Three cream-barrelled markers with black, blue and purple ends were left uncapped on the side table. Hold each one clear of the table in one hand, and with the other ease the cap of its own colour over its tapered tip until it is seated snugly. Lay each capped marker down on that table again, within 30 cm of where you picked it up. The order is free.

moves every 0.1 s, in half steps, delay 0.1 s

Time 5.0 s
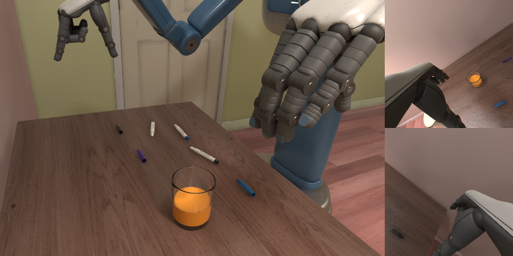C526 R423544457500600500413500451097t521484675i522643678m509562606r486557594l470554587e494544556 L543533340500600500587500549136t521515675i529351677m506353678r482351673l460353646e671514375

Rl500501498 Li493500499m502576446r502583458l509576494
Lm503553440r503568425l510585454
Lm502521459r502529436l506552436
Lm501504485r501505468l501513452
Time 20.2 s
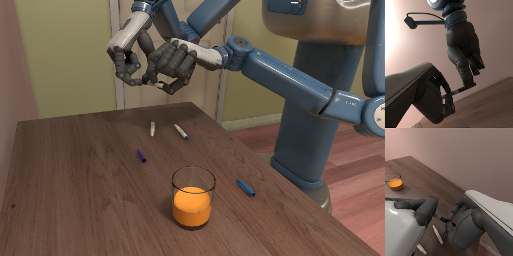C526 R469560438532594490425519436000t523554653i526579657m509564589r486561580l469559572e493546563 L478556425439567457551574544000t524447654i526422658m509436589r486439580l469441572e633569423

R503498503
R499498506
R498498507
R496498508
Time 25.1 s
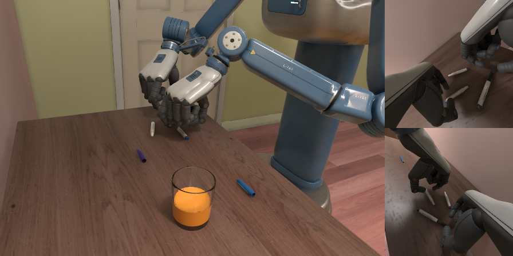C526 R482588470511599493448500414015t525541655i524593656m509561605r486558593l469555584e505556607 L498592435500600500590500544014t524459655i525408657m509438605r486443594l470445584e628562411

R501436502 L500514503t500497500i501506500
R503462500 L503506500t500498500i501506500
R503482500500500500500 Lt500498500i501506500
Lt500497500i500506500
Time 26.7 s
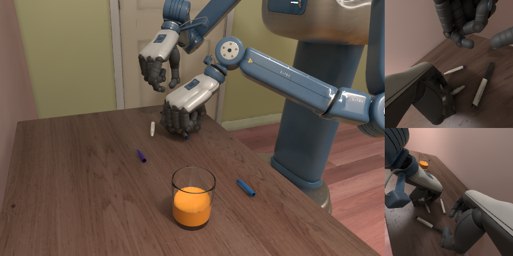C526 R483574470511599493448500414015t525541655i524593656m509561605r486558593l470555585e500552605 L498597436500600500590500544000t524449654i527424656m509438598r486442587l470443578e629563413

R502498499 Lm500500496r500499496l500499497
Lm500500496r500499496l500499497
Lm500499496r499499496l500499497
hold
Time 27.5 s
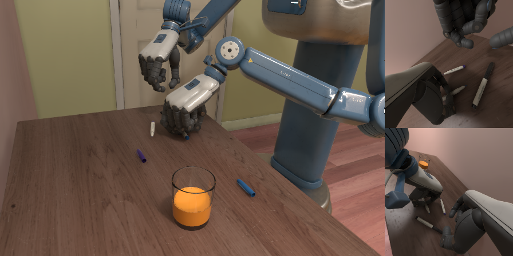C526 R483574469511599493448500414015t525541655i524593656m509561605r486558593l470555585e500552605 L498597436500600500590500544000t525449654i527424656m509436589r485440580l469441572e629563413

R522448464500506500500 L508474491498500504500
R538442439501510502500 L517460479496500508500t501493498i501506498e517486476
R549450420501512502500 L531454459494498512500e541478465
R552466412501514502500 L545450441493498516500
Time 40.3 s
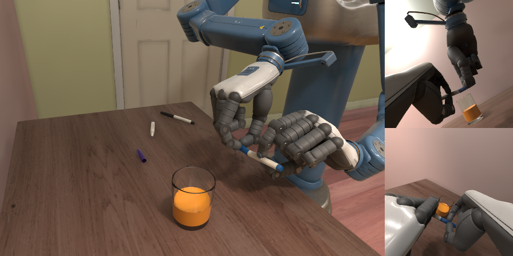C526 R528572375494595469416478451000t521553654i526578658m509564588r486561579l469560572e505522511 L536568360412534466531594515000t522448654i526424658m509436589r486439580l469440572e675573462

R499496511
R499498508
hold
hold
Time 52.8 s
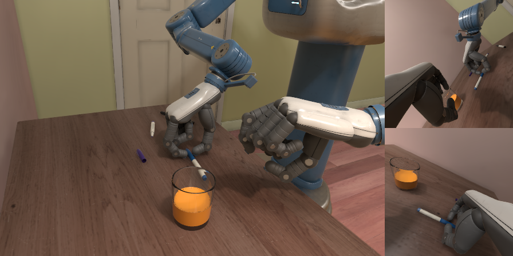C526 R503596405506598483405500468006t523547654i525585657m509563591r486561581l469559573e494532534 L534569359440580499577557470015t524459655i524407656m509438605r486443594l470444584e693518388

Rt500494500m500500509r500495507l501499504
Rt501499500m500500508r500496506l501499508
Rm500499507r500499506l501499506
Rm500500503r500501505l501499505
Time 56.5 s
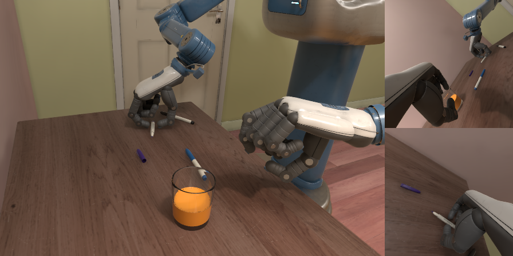C526 R475596443500600501401500489009t525545655i526587657m509562605r486557593l470555585e480528558 L534569359440580499577557470015t524459655i524407656m509438605r486443594l470444584e693518388

Rt499503500i500495500
Rt500503500i501495500
Rt500504500i501495500
Rt500504500i500495500
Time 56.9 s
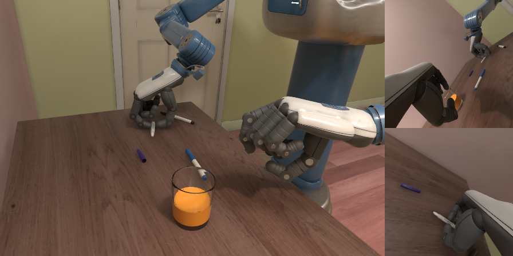C526 R475597443500600500401500489002t524548655i526581657m509562605r486557593l470555585e480529558 L534569359440580499577557470015t524459655i524407656m509438605r486443594l470444584e693518388

Rt500504500i500495500
R500502503t500504500i500495500
R500506503t500501499i500498499
Rt501503497i501497497m500500498r500501498l500501498
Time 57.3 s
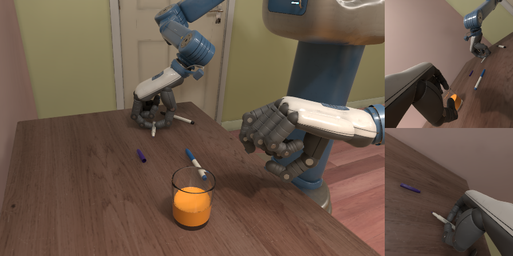C526 R474597443500600500401500489000t524551656i526577658m509562605r486557593l470555585e480529558 L534569359440580499577557470015t524459655i524407656m509438605r486443594l470444584e693518388

R503504503t501505497i501495497m500499495r500500496l501500496
Ri501495497r500500496l501501496
Rm500500495r500500496l501501496
R501500502m500500495r500500496l501501496
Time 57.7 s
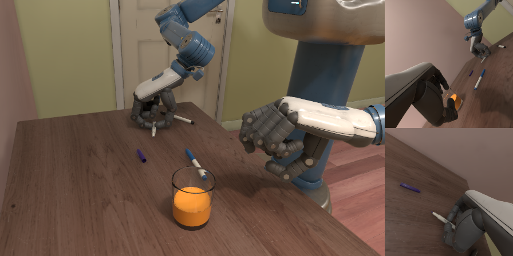C526 R474597443500600500401500489000t525551654i526577656m509561601r486557589l470556581e480529558 L534569359440580499577557470015t524459655i524407656m509438605r486443594l470444584e693518388

R503492500500498500500r500501496 L500488503499506496500
R504482499500496500500m500500496r500501496l500501497 L498480501497510490500
R512468490499488498500m500500496r499501496l500501497 L497468500495516481500
R522460480499480498500 L497460503493522475500e456432443
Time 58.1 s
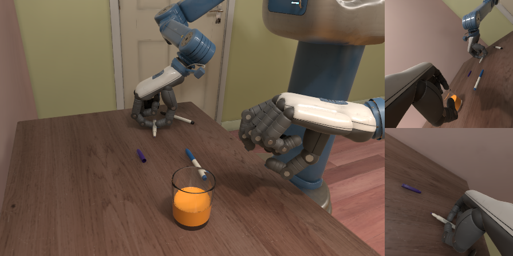C526 R475595443500600500401500487000t525551654i526577656m510562595r486558584l470557576e480529558 L534567360445583500578552466015t524459655i524407656m509438605r486443594l470444584e691514384

R532462469499472498500i501495498m500501496r499501497l500501497 L497456500493524472500e452464459
R537470463499468498500 L498462501493524472500e445496473
R541476459499464498500 L498466501495520478500e448508480
R543482458499462498500m500501498r500502499l500501499 L498474501495514484500
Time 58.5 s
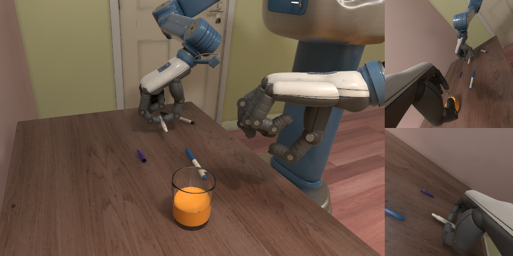C526 R482588435501600500406500465000t525551654i526577657m510563590r486558581l469559573e478524556 L534559359463593504579534449015t524459655i524407656m509438605r486443594l470444584e682503375

R543486458499462498500e495482478 L500484503
R543488458496462498500e497482480 L500492503500502497500
R543490458496462498500t501506497r499502499e498486481
R543494458497462497500e501490479
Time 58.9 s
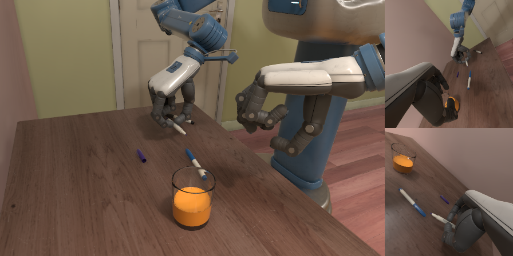C526 R492586425501600500420501440000t525551654i526577657m510564589r486560580l469560572e477520552 L534557359469595504579528445015t524459655i524407656m509438605r486443594l470444584e678503373

R542494456497462497500e502490478
R543496458497462497500e504490476
R543498458496462498500e504490476 L501496504
R543500458495462497500e506490472
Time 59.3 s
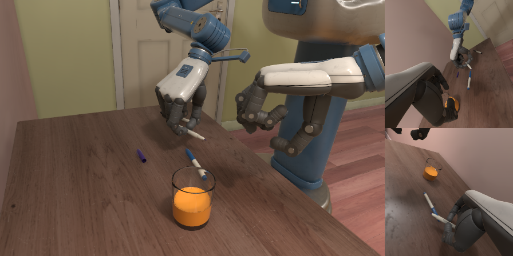C526 R501585416502600501441502419000t525551654i526577657m510564589r485561579l469560572e477517547 L534557359468595504579529445015t524459655i524407656m509438605r486443594l470444584e678503373

R543500458495462497500
R542502456496464498500
R545504457497464497500
R543506458497462497500
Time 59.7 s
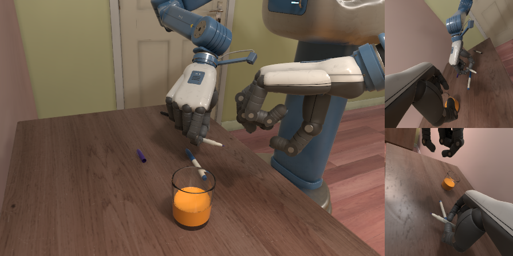C526 R510586405503600501466502406000t525551654i526577657m510564589r485561579l469560572e479515540 L534557359468595504579529445015t524459655i524407656m509438605r486443594l470444584e678503373

R542506456496462498500e515486457
R542508456496462498500e518486455
R543510458497462497500e524490453
R543514458496464495500e530494451
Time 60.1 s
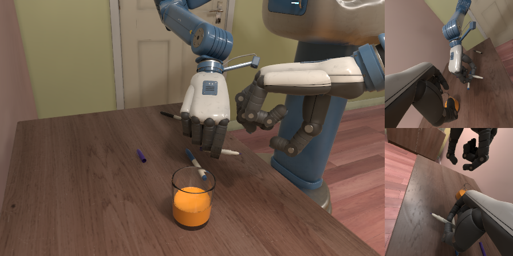C526 R519589396503600502495502400000t525551654i526577657m510564589r485561579l469560572e482511531 L534557359468595504579529445015t524459655i524407656m509438605r486443594l470444584e678503373

R541516459495466497500
R538520462496466498500
R532524469499472498500
R524524478499482498500
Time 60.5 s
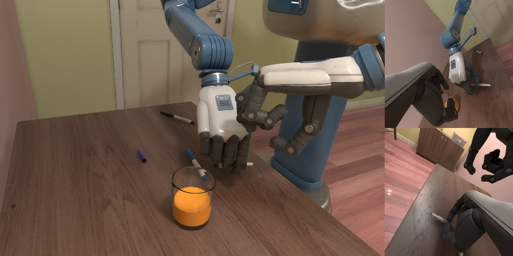C526 R528593386504600502522501402000t525551654i526577657m510564589r485561579l469560572e488510520 L534557359468595504579529445015t524459655i524407656m509438605r486443594l470444584e678503373

R512518490496490498500
R506512498t501505498i501496498
Rt500502499i500498499
R503498503500500500500t500499500i500501500
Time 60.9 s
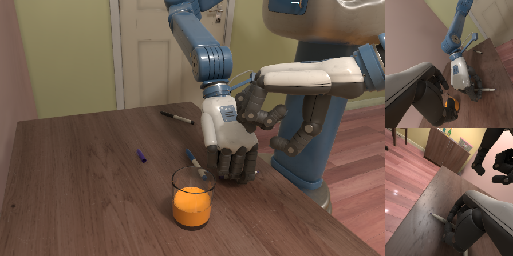C526 R530597384505600502529500404000t525551654i527577657m510564589r485561579l469560572e493513516 L534557359468595504579529445015t524459655i524407656m509438605r486443594l470444584e678503373

hold
R501494502t500499500i500501500
Rt500498500i500501500
R501494504t500496500i499506500m500499506r500497504l501497503
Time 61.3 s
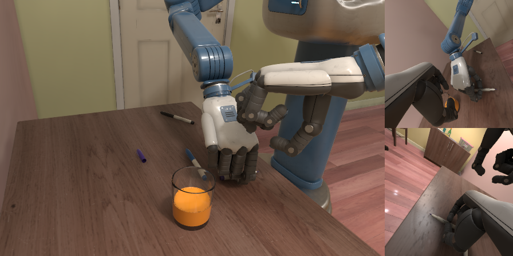C526 R530597384505600502529500404000t524550654i526578657m510564589r485561579l469560572e493513516 L534557359468595504579529445015t524459655i524407656m509438605r486443594l470444584e678503373

Rt500493500i499510500m500499508r501496505l500498504
Rt500491501i498511500m499499508r500497509l501498508
Ri499509500m499500509r500499507l501499505
Rt500497500i499505500m499500508r500499505
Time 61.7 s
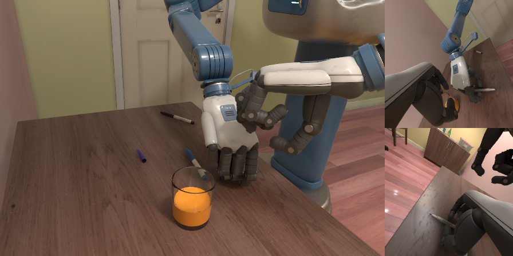C526 R530596384505600502529500404013t524541655i525589657m509562598r486557587l469557579e493512516 L534557359468595504579529445015t524459655i524407656m509438605r486443594l470444584e678503373

Rm500499505r500500503l500500502
Rt500501500m500500503r500500503l500500502
R500492503t500501500r500500503l500500502
R500486503l501500502
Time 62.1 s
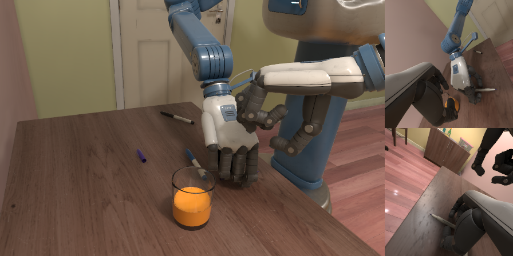C526 R530596384505600502529500404016t524540655i524593657m509562605r486557592l469556582e493512516 L534557359468595504579529445015t524459655i524407656m509438605r486443594l470444584e678503373

R492474506500506500500l501500502
R483464511500512500500
R468458515498522501500l500499501
R453460522501530502500e471476521
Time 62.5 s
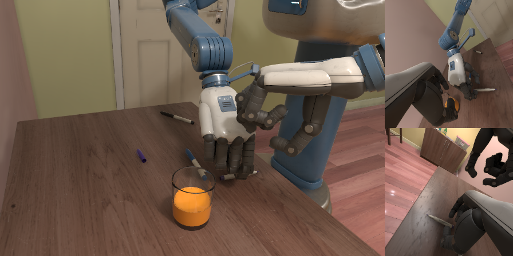C526 R528591385505600501522500402016t524541655i524593657m509562605r486557593l470556584e490510518 L534557359468595504579529445015t524459655i524407656m509438605r486443594l470444584e678503373

R446468525501534502500e472480525 L498504510497506497500
R446474525501536502500 L492514519495516494500
R448482524501536502500l501500500 L485524530494524489500
R448486524501536502500 L482530535494530487500
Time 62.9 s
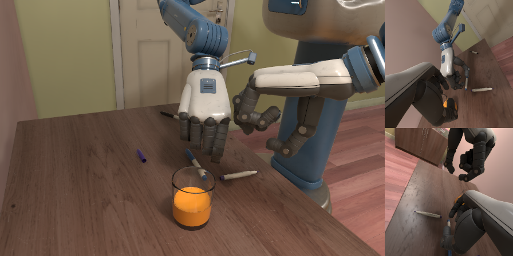C526 R516584390504600500495500400016t524541655i524593657m509562605r486557593l469555584e483506525 L533560362472596505575525438015t524459655i524407656m509438605r486443594l470444584e675505372

R446488525501536502500 L482532538493532485500
R447490527501536502500 L482534538492532486500
R447492527503536503500e495500509 L481534541492532486500
R448494524503536503500e497498505 L481534541493532485500
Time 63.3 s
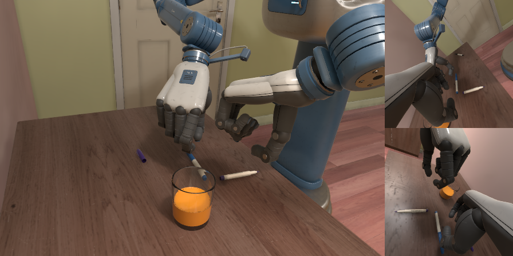C526 R504582395504600499468500405016t524541655i524593657m509562605r486557593l470555584e480508531 L529568370483598505560514421015t524459655i524407656m509438605r486443594l470444584e660513372

R448494524503536503500 L481534541493532485500
R446496525503536503500 L481538541493532485500
R446498525503536503500 L482538538493530488500
R448500524503536503500 L485534533494526489500
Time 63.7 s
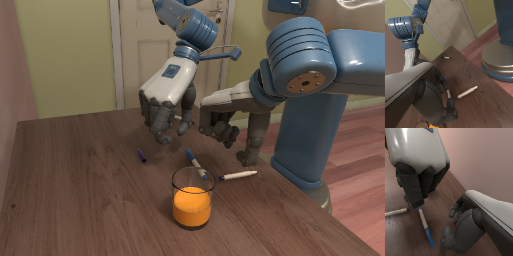C526 R491581400502600499443500418016t524541655i524593657m509562605r486557593l470555584e478508535 L525577378495600502539504408015t524459655i524407656m509438605r486443594l470444584e644519372

R448500524503536503500 L490526523495518491500
R449502526503536503500e503500495 L496514514
R447504527504536502500 L499506506499502498500
R448504524504536502500
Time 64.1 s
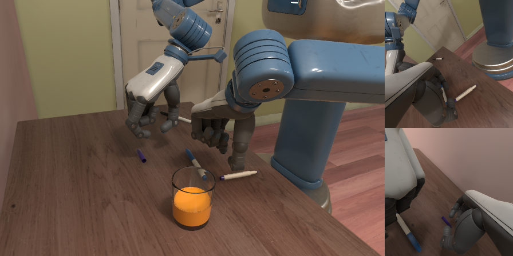C526 R479582405501600499422500437016t524541655i524593657m509562605r486557593l470555584e478509536 L523583382500600500529500404015t524459655i524407656m509438605r486443594l470444584e635522374

R456508522501530502500
R465508518501522502500
R477508513503516503500
R488504507503508503500
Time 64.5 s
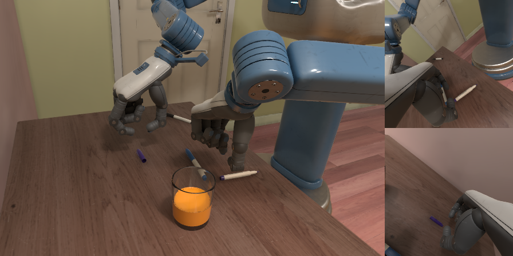C526 R470583409501600499411500454016t524541655i524593657m509562605r486557593l470555584e479511536 L523583382500600500529500404015t524459655i524407656m509438605r486443594l470444584e634522374

R497502505501504502500
hold
hold
R507510492 L512508508500498500500
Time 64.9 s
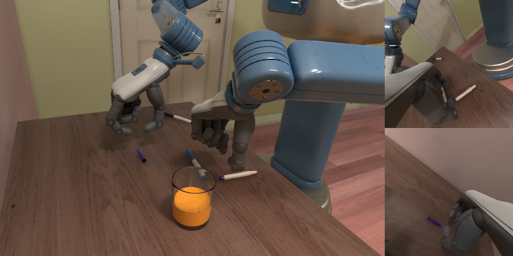C526 R469584409500600500410500457016t524541655i524593657m509562605r486557593l470555584e479511535 L523583382500600500529500404015t524459655i524407656m509438605r486443594l470444584e634522374

R510524484 L521522514500496500500
R515540480e525514467 L527538514500494500500
R513546482500502500500e528516467 L526546513500492500500t500499500i500502500
R510542487e526518474 L520542512t500496500i500505500
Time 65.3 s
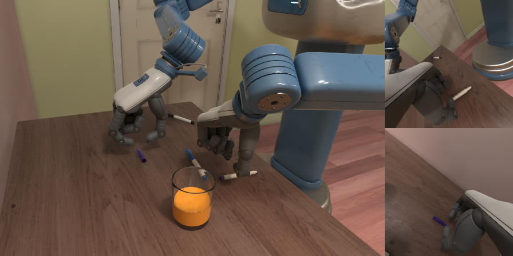C526 R471591405500600501410500457016t524541655i524593657m509562605r486557593l470555584e482513532 L528589384501600500532500405015t524459655i524407656m509438605r486443594l470444584e639523374

R503532495t500501500i500498500 L512532508500498503500i501505500
R502518499t500505500i501495500 L505520506t500496500i501505500
R501510502i501495500 L501508504500498500500i501505500
Ri501495500 L501502502t500498500i500505500
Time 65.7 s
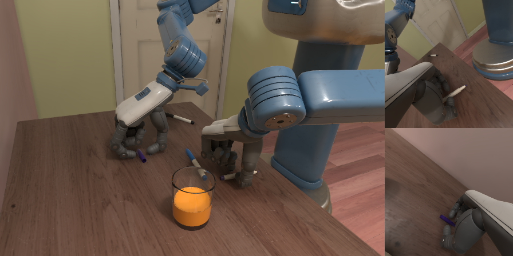C526 R472597403500600501409500458011t524543655i525590657m509562605r486557593l470555584e486516528 L530596385500600500534500406008t524455655i525413657m509438605r486443594l470444584e643525376

Rt500502500i500495500 L501500502t500497500i500505500
Rt500502500i500495500 Lt500497500i500505500
Rt500502500i500495501 Lt500496500i501506500
Rt500503500i500496501 Lt500496500i501506500
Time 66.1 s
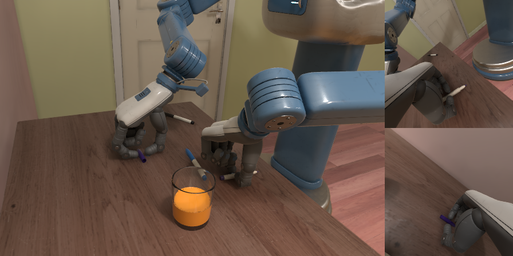C526 R472598403500600500409500458005t525547655i526584656m509562605r486557593l470555584e486516528 L530597385500600500535500406002t524452655i526418657m509438605r486443594l470444584e642526376

Rt500504500i500496501 Lt500496500i501506500
Rt500504500i501495500 L501502502t500500499i500505500
Rt500504500i501495500 L501506502t500499499i500502498r500500499
Rt500500499i500499499 L501506502t500497498i500503497m500500497r500500496l500500497
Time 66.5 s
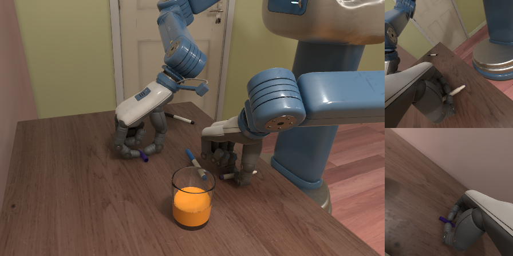C526 R472597403500600500409500458000t525550655i526580657m509562605r486557593l470555584e486516529 L530597385500600500535500406000t524450655i526423658m509438605r486443594l470444584e642526376

Rt500502498i500498498m500500499r500501499l500500499 Lm500500495
Rt500503498m500500496r500501496l500501497 Lr500500496l501500496
Ri500497499m500500495r500500496l501500496 Lm500500495r500500496l501499496
Rm500500495r500500496l501501496 Lm500500496r500499496
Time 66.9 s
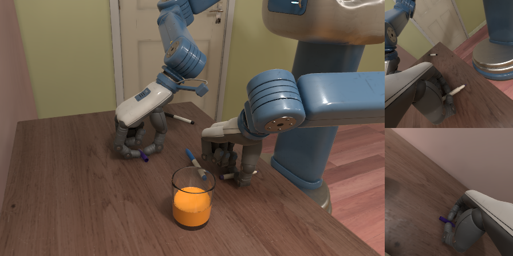C526 R472598403500600500409500458000t524551654i526579656m509562602r486557591l470556582e486516528 L530597385500600500535500406000t524449654i526423656m509438600r486443589l470444580e642526376

R503496503m500500496r500501496l500501497 L501496502
R503494503m500500496l500501497 L498486501m500499498r499498498l500499499
R501488504m500500497r500501497 L490470498504494505500
R501482504t501503499i501496499m500500497r500501498l500500498 L482454494509488511500t501496499i501504499m500500498r499499498l500500499
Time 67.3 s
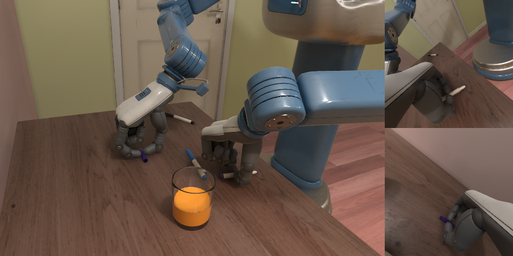C526 R472597404500600500409500458000t525552654i526579656m509562597r486558586l470557578e486516529 L529596385500600501535501406000t524449654i526423656m509437596r486442586l470442578e642526376

R503478503498502501500t501504499i501495498m500501497r499501497l500501498 L474450490513482516500t501495498i501505498m500500498r500499498l500500498
R505476503498504501500t501505499m500501497r499501497l500501497 L466454486515476519500t501494498m500500497r500499497l500499497
R505472506499506498500i501494497m500501496r500501497 L460462486516474520500t501493498i501506497m500499496r500499497e508520514
R506468508499508498500t500505498r500501497l500501498 L460468486518474522500r500499497l501499498
